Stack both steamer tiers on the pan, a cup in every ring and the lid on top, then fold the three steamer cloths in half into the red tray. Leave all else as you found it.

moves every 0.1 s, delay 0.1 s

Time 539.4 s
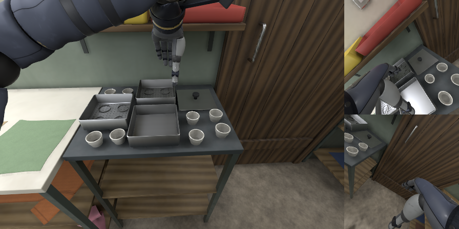C540 R625563306500600500500500600096t515488623i521606624m504606625r487607622l472604602e628525203 L503547350500600500500500400096t515512623i521394624m504394625r487393622l472396602e428523306 E500540

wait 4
R499501501
R497503503500498501500
R494506506501496502500e508513506
R491508509501495503500e512520509
R486510512501493504500e514524515
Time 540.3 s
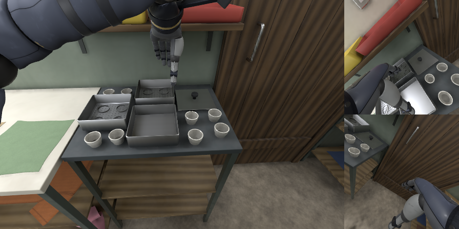C540 R623565308498600501496499600096t515488623i521606624m504606625r487607622l472604602e631529206 L503547350500600500500500400096t515512623i521394624m504394625r487393622l472396602e428523306 E500540

R482512516502491505500e515527519
R477512519502489504500e516531525
R471510522503487504500e515533531
R465509525503485503500e513532537 L500500500
R460506526504483502500e510530543
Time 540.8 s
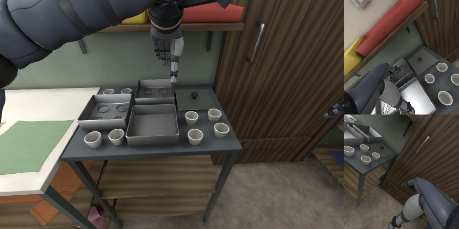C540 R610571318489599503476494597096t515488623i521606624m504606625r487607622l472604602e639546221 L503547350500600500500500400096t515512623i521394624m504394625r487393622l472396602e428523306 E500540

R454502526504482501500e506528547
R450498525505482500500e502523551
R448495523505482499500e498519553
R447491519505482497500e493512553 Le499498499
R447489516506482496500e489507552
